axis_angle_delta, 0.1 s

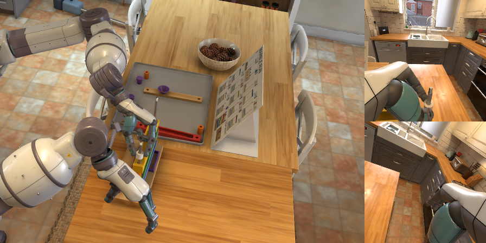R 777 -553 288, 0 0 -100, 87 -50 0, 119, tips 21 -14 152, 30 130 154, 6 130 155. L 780 -266 232, 7 -57 -82, -100 -8 -3, 7, tips 23 -38 153, 24 -76 155, 9 -54 84. Base. Camera 816 -1385 1345, 6 75 -65, 99 3 12

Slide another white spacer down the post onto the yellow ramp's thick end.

right position: -0.1 0.0 0.0; rotation: 0.82 -0.54 0.16 0.1; thumb: 0.0 0.0 0.0
left position: -0.1 -0.1 -2.1; rotation: -0.17 0.64 -0.75 0.1; gripper: 0.0; thumb: -0.1 -0.5 -0.1; index: 0.1 0.8 -0.3; middle: 0.0 -0.1 -0.2
base: 0.0 0.0 0.0
